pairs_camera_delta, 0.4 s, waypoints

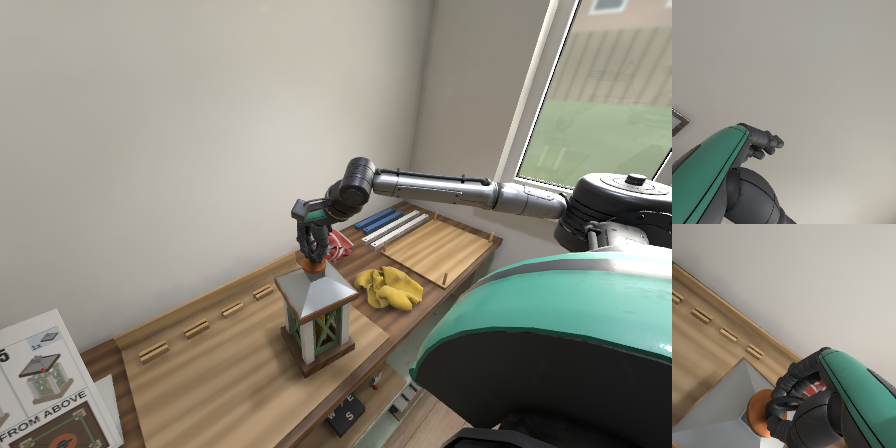R -47 66 586, -1 87 50, -67 -38 64, 13, tips 15 31 124, 24 60 125, 6 57 125, -10 43 56, -22 42 51. L -532 -11 38, 55 -43 72, 83 35 -43, 96, tips 15 12 123, 21 -106 124, 4 -106 125, -13 -107 122, -28 -104 102. Base. Head -44 30. Camera 656, 1 -87 -50

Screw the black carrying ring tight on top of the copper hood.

R: position x=+1 y=+1 z=+0 rotation rx=-0.2 ry=+38.2 rz=+22.1 grip=-13 thumb thumb_x=+4 thumb_y=+18 thumb_z=-6 index index_x=-2 index_y=-13 index_z=-5 middle middle_x=+0 middle_y=-6 middle_z=-3 ring ring_x=+0 ring_y=+0 ring_z=+0 little little_x=+1 little_y=-1 little_z=+1 | L: position x=+0 y=+0 z=+0 rotation rx=-0.1 ry=+0.0 rz=-0.1 | base forward=+0 left=+0 turn_left=+0.0 | head pan=+0.1 tilt=+0.0
